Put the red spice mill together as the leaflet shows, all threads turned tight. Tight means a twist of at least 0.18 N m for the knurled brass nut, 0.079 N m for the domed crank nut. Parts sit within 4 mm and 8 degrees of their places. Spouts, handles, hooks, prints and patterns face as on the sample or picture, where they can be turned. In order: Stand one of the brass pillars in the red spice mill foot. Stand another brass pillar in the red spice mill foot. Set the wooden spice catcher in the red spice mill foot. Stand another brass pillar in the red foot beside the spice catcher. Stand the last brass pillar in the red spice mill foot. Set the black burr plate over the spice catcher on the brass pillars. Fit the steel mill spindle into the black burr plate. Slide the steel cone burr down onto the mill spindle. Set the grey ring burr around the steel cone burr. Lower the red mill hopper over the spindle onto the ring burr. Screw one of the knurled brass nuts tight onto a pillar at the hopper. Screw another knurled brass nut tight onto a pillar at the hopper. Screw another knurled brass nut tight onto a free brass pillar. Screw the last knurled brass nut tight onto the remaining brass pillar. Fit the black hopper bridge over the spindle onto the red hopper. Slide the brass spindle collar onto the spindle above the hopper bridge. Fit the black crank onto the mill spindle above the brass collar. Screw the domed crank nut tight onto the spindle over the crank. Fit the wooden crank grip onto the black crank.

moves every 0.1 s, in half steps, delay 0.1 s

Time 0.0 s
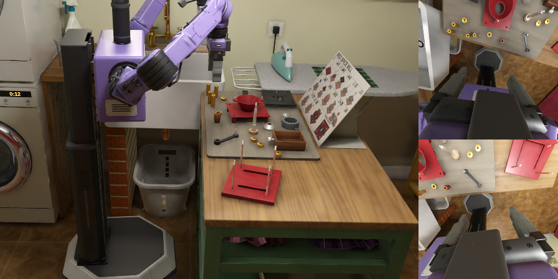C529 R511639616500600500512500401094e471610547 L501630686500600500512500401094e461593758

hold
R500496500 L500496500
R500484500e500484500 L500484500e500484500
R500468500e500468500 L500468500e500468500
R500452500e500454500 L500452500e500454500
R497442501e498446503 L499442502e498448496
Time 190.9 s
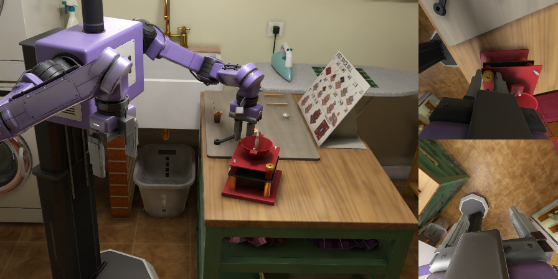C529 R455638470500600500447500415094e381621464 L537682584500600500588500452030e509651661

L503424507500486500500e523442506
L504444515500462500500e516450516
L507478526502434501500e508464527
L509502533502414501500e500476536
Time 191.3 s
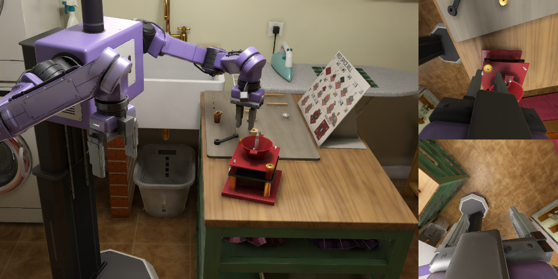C529 R455638470500600500447500415094e380621464 L537670586500600500594500465030e513642662

L513518538500402500500e496484538
L513522538500398500500e492488545
L512524539500396500500e491488542
L512522539500396500500e492486538
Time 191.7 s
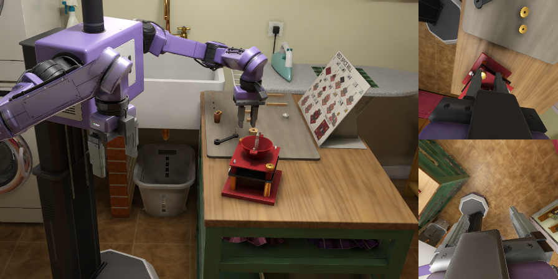C529 R455638470500600500447500415094e381621464 L539673593500600500597500526030e512638669

L512522539500396500500e490490537
L513522538500396500500
L513524538500396500500
L513522538500396500500e488486535
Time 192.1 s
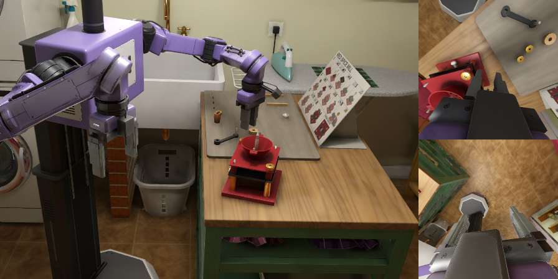C529 R455638470500600500447500415094e380621464 L542677600500600500560500580030e511636676

L510524538500398500500e487490534
L512522539500398500500e486492532
L512522539500396500500e488494525
L512522539502396501500e488492525
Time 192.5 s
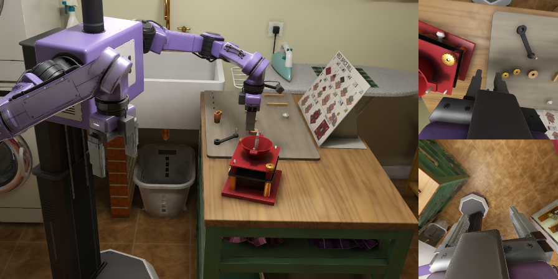C529 R455638470500600500447500415094e381621464 L544681607500600500498500600030e508634682

L512524539502396501500e488492525
L513524538500396500500e487488527
L512524537500396500500e487494523
L513522538500396500500e487492523
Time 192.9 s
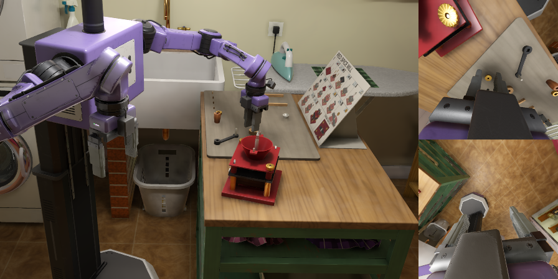C529 R455638470500600500447500415094e381622464 L546686614500600500436500577030e506632687

L512522539500396500500e485496522
L512522539500396500500e487496520
L512524539502396501500
L510524538502398501500
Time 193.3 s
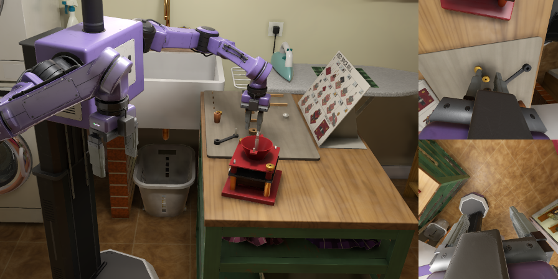C529 R455638470500600500447500415094e380621464 L549690621500600500402500521030e503631691

L513522538500396500500
L513522538500396500500e485500519
L512522539500396500500
L512522539500398500500
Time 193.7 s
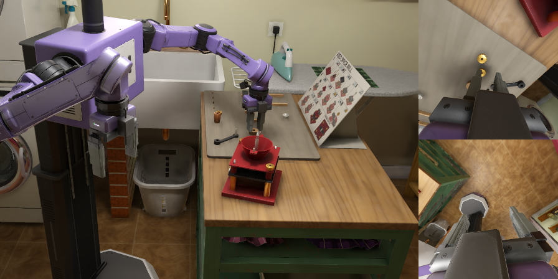C529 R455638470500600500447500415094e380621464 L551694628500600500410499456030e501630694

L511528534500412500500
L509536523500436500500
L504538512500464500500
L499528504
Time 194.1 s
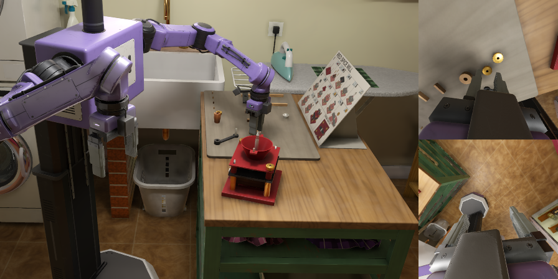C529 R455638470500600500447500415094e380621464 L553700634500600500443499418030e499629696

L500514500
hold
hold
hold
L500500500
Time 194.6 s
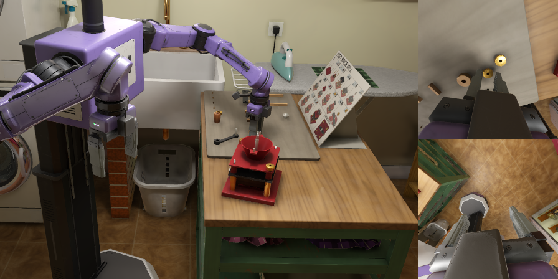C529 R455638470500600500447500415094e380621464 L553703634500600500446499416030e499630696

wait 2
L496512502500500500509
L495524504
L495532504e499514497
L496532502e501516496
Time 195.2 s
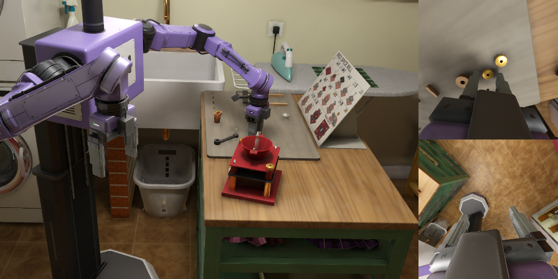C529 R455638470500600500447500415094e380621464 L552705634500600500446499416039e499631696

L498522499e499512497
L500510500
hold
hold
L500500500500500500461
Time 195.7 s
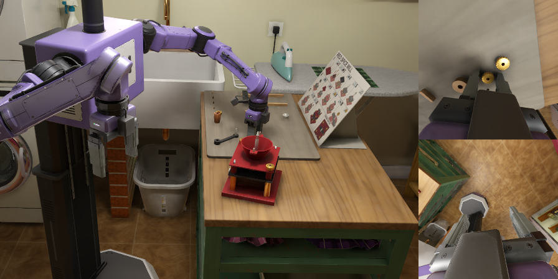C529 R455638470500600500447500415094e381621464 L552709634500600500446499416039e499633696

hold
hold
hold
L500498500
L500484500
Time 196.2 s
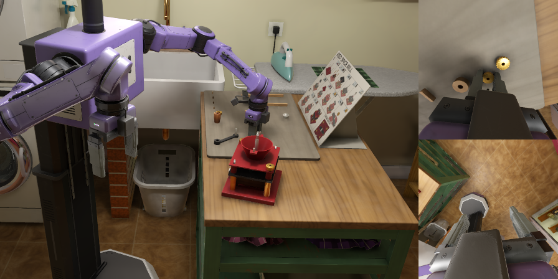C529 R455638470500600500447500415094e381621464 L552709635500600500446499416026e499633696

L501466496500496500500
L506444473500476500500
L511432445502452501500
L519428411502424501500e546488442
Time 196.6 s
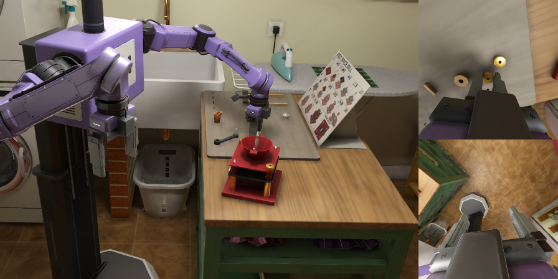C529 R455638470500600500447500415094e381621464 L553702632500600499453499412026e499631696

L525430391502406501500e553488425
L525434380501396498500e555484411
L527434378501394498500e551470406
L524434379499394497500e548466397
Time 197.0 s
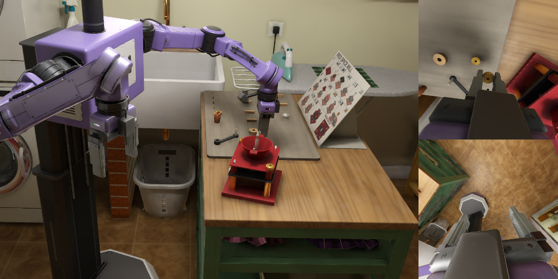C529 R455638470500600500447500415094e380621464 L557689612499600501510501401026e509628683

L525432380498394499500e539458396
L524436386498398499500e531456393
L523442395500406500500e521460396
L518456416500424500500e510470413
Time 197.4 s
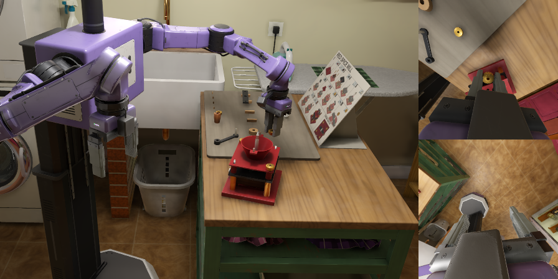C529 R455638470500600500447500415094e381622464 L562677590499600500569501428026e516621663

L512474438498444499500
L508496467499468497500
L503512488
L501516498
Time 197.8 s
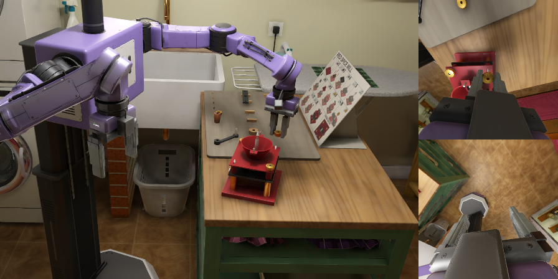C529 R455638470500600500447500415094e381621464 L564674580500600500589500454026e518617650

hold
L500504500
L500502500
hold
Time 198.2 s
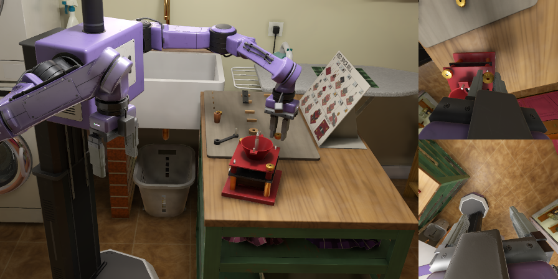C529 R455638470500600500447500415094e381622464 L564675580500600500589500454026e518617650

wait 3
L500500500500498500500
hold
hold
L494510494
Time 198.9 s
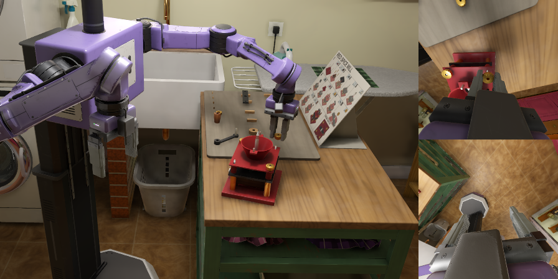C529 R455638470500600500447500415094e381622464 L564676580500600500589500455026e518617650

L492520487
L492526487
L497522493
L498520499
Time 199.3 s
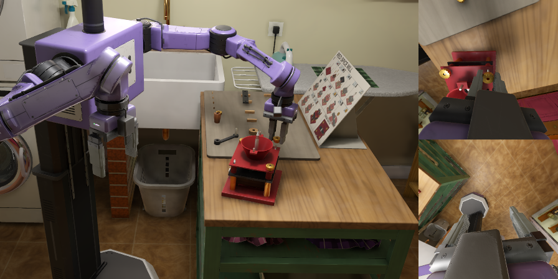C529 R455638470500600500447500415094e381622464 L563678578500600500589500455026e518618648

L500518500
L499518502e499518502
L500516500e499514502
hold
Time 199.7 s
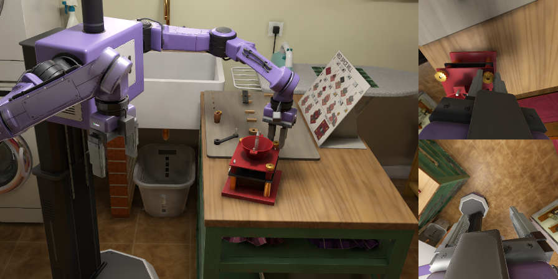C529 R455638470500600500447500415094e381621464 L563682578500600500589500455026e518620648

hold
hold
hold
L499504502499526502504
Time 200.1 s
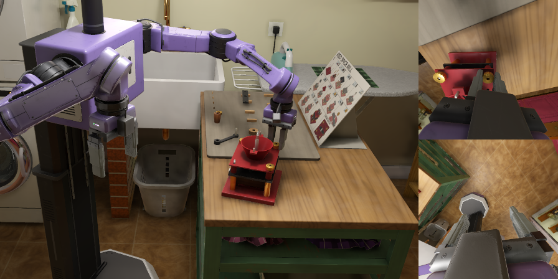C529 R455638470500600500447500415094e381622464 L563683578500600500589500455026e518621648

L499504502499556502500
L500504500500590500500e499520497
L500504500500614500500
L500504500500628500500e497526501
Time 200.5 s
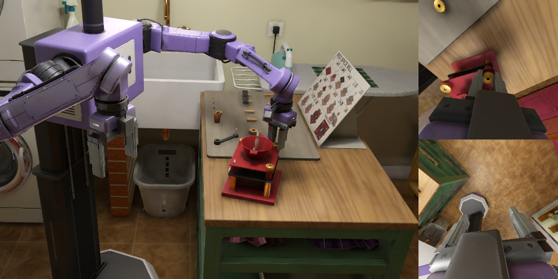C529 R455638470500600500447500415094e381622464 L563683578500600500566500425026e518622648

L500504500500632500500
L500504500500632500500e499524497
L500504500500632500500
L500504500500632500500e497524498
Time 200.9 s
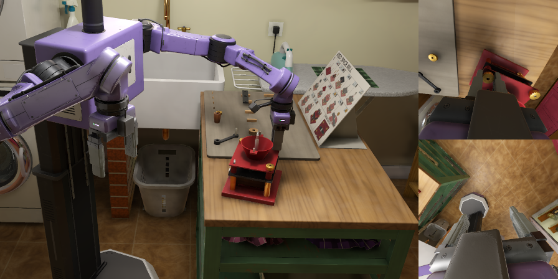C529 R455638470500600500447500415094e380621464 L563683578500600500489500401026e517626648

L500504500500632500500
L500502500500632500500e496522499
L498502499500634500500e495526497
L498502499500634500500
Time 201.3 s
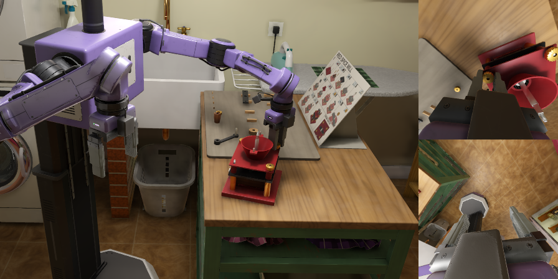C529 R455638470500600500447500415094e381621464 L563683578500600500419500441026e517629648

L498502499500632500500e496520495
L498502499500632500500
L498502499500632500500e495520497
L498502499500634500500
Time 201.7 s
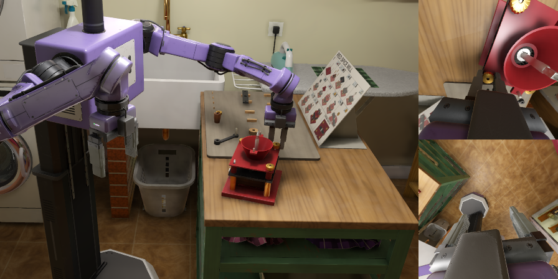C529 R455638470500600500447500415094e381621464 L563683578500600500402500521026e516633647

L498502499500626500500e493522496
L498502499500586500500
L498502499500542500500
hold
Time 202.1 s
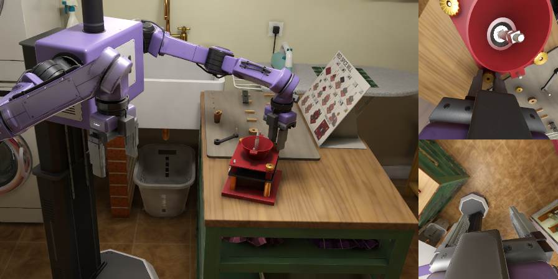C529 R455638470500600500447500415094e381621464 L563683578500600500437500577026e516636646

hold
hold
L498502499500500500510
hold
L506502502
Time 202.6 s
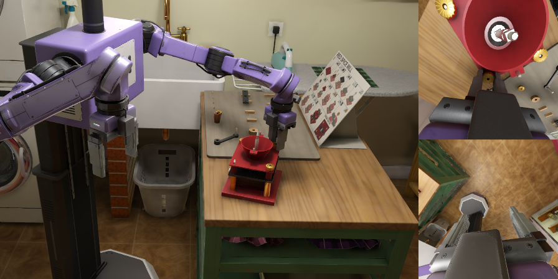C529 R455638470500600500447500415094e381621464 L563683578500600500439500579036e515636646

L520500509
L522498515
L509498518500500500494
L482500505
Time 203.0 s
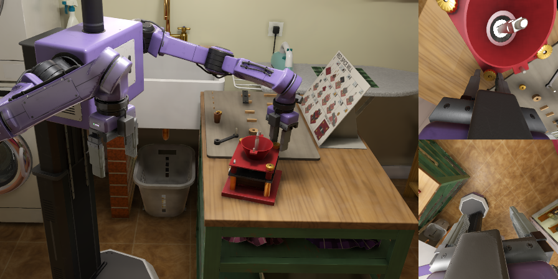C529 R455638470500600500447500415094e380621464 L565683579500600500439499579036e516636646

L454500479
L450500464500500500497
L470500466e497506479
L509498494
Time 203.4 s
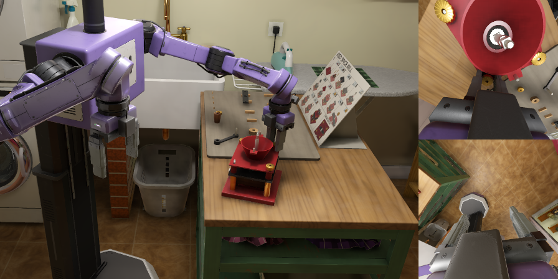C529 R456639470500600500447500415094e380621464 L561683576500600500439500579028e516636647

L550500526
L556502545
L536502539
L493502510
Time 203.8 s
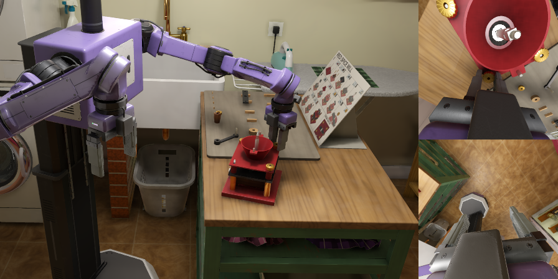C529 R455638470500600500447500415094e381621464 L565683579500600500438499579028e515635646

L450500474e496512509
L441498455
L459498460
L504496491
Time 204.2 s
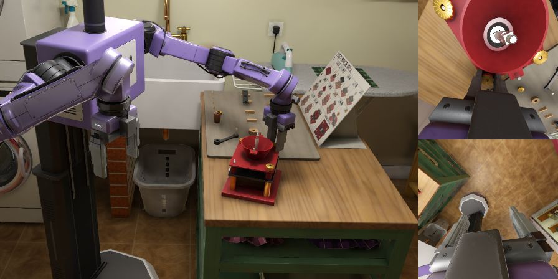C529 R456639470500600500447500415094e380621464 L561684576500600500438500579028e515637647

L550500526
L558502543e500498507
L538502540
L493502510
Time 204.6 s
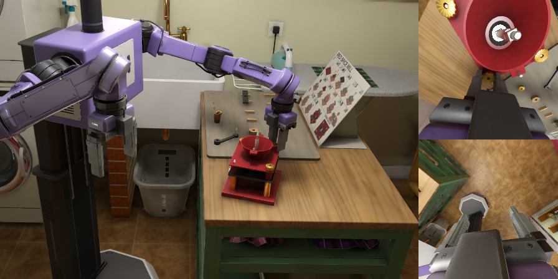C529 R455638470500600500447500415094e380621464 L565683579500600500438499579028e515635646

L450500474
L442498457
L461498462e497506479
L506496492
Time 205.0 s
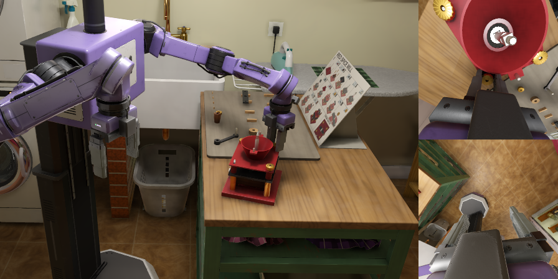C529 R456639470500600500447500415094e381621464 L561684576500600500439500579028e516636647

L550500526
L558502543
L536502539
L493502510
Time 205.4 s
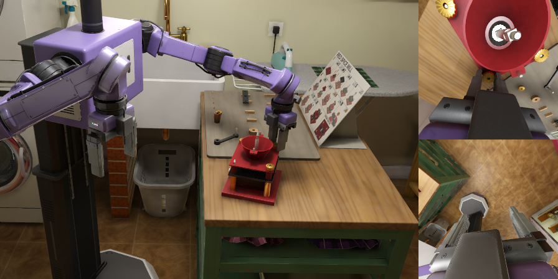C529 R455638471500600500447500415094e381621464 L565683579500600500438499579028e515636645

L449500475e498510511
L442498457e496512492
L461498462
L507498490
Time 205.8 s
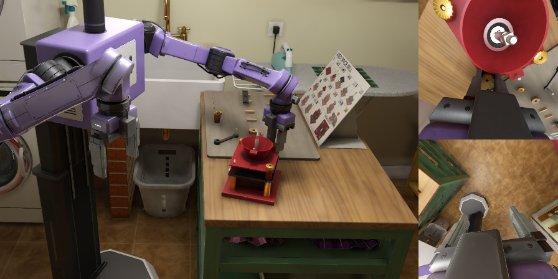C529 R456639470500600500447500415094e381621464 L561684576500600500439500579028e515637647

L550500526
L558502543
L536502539
L492502512e498508521
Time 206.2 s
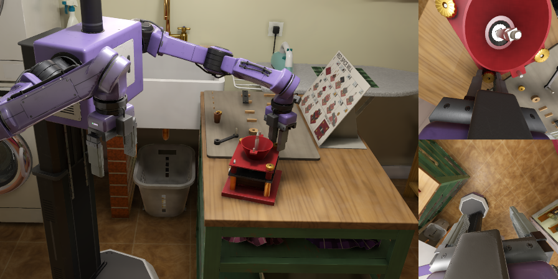C529 R455638470500600500447500415094e381621464 L565683579500600500438500579028e515636646

L449498475e497512508
L441496458
L461496462
L507496490
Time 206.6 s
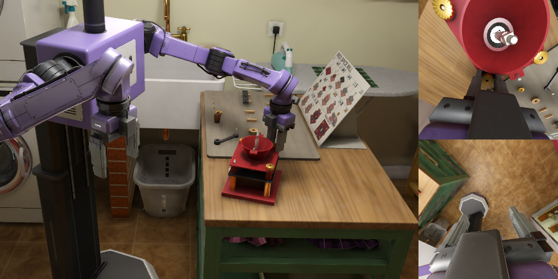C529 R456639470500600500447500415094e380621464 L561684576500600500439500579028e515637647

L549500523
L556502542
L530504534e499504519
L498504511e498510518
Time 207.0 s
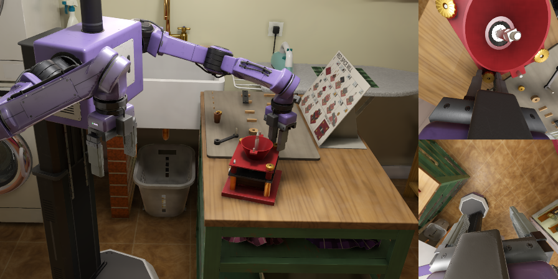C529 R455638471500600500447500415094e381621464 L565683579500600500438499579028e516635646

L477500487e498510503
L477496480
hold
hold
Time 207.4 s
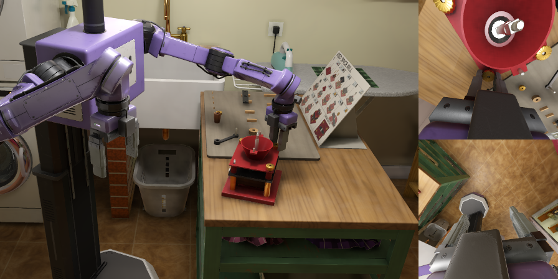C529 R455638470500600500447500415094e381622464 L563684578500600500439500579028e515637647

hold
hold
hold
L514500504
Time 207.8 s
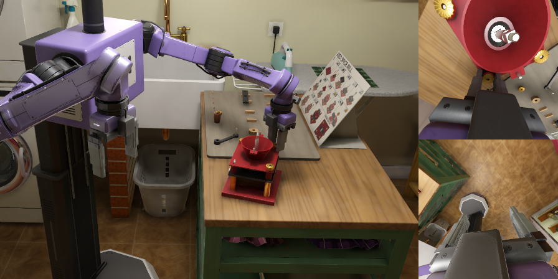C529 R455638470500600500447500415094e381622464 L563684578500600500439500579028e515637646

L524500511
L518500517
L498500513
L471500493
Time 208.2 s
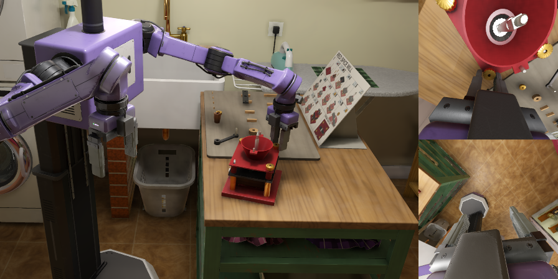C529 R455638470500600500447500415094e381622464 L565684579500600500439500579028e515636646

L448502470e497508501
L457502464
L485500476
L529498510
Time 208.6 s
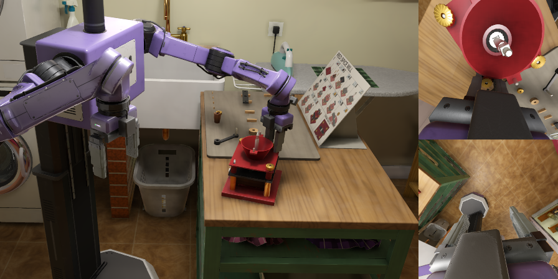C529 R455638470500600500447500415094e380621464 L560684575500600500439500579028e515637647

L558500536
L549502545e500502514
L517502528
L471502493
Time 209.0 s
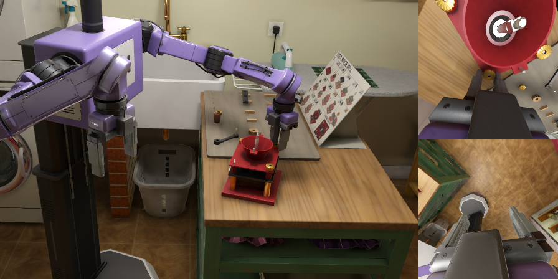C529 R455638471500600500447500415094e380621464 L566684580500600500438500579028e515636646

L442498464
L448498455
L480496472
L529498510e500498486
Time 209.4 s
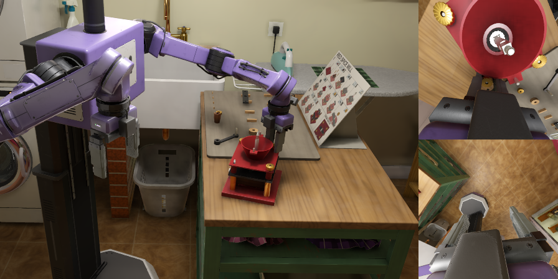C529 R455639470500600500447500415094e381621464 L560684575500600500439500579028e515637647

L559502537e499500497
L552504545
L517504528
L470502492
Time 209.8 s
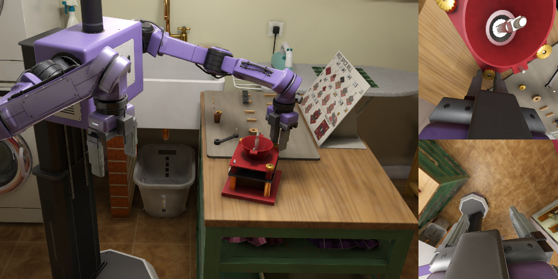C529 R455638471500600500447500415094e381622464 L566684580500600500438499579028e515636646

L441498463
L447498457
L480496472e498502477
L529498507e498502484
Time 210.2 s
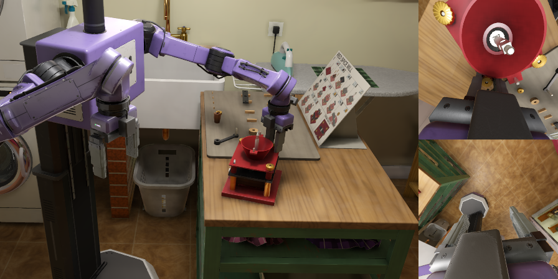C529 R455638470500600500447500415094e381621464 L560684576500600500439500579028e516637647

L558502536e499498497
L553502547e500500514
L522504532e499502523
L472502495e498504521
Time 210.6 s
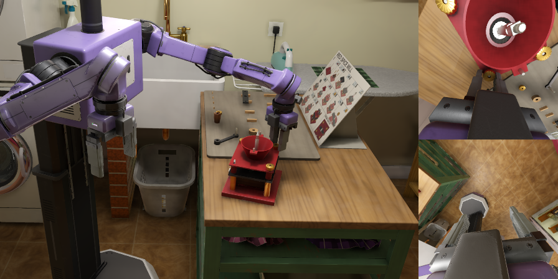C529 R455638470500600500447500415094e380621464 L566684579500600500438500579028e515636646

L441498463e498504503
L446498454e498504484
L476496467
L527496506
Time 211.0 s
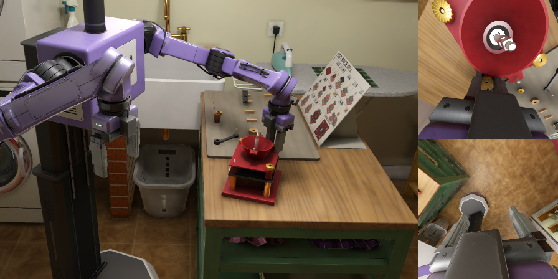C529 R456638470500600500447500415094e381621464 L560685576500600500439500579028e515637647

L558500536
L553502547
L533504541
L492506504e497510512
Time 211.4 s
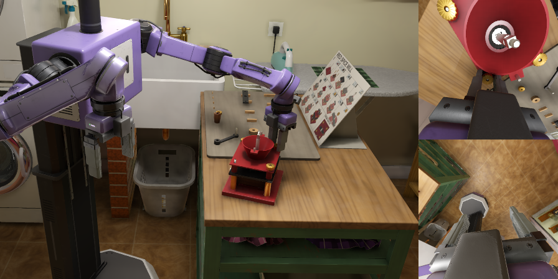C529 R454638470501600500447501415094e380622465 L565683579500600500438500579028e515636646

L478502490
L476500486
hold
hold
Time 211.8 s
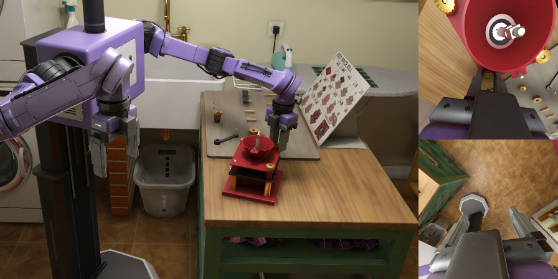C529 R456639470500600500447500415094e381621464 L564684578500600500438500579029e515637647

hold
hold
L496500502500518500494
L497500501500540500500
